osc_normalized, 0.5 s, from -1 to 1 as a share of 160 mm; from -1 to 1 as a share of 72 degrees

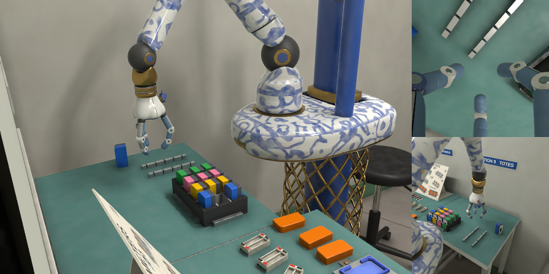R 465 -48 107, -1 0 -100, -19 98 0, 48, tips 0 -32 146, 28 16 147, -28 16 147. Base. Camera 791 946 553, -41 -83 -38, -89 46 -4

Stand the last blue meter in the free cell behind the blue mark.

[0.231, -0.684, -0.033, 0.002, 0.000, 0.065, 0.32, 0.000, 0.000, 0.000, 0.000, 0.000, 0.000, 0.000, 0.000, 0.000, 0.000, 0.000, 0.000]
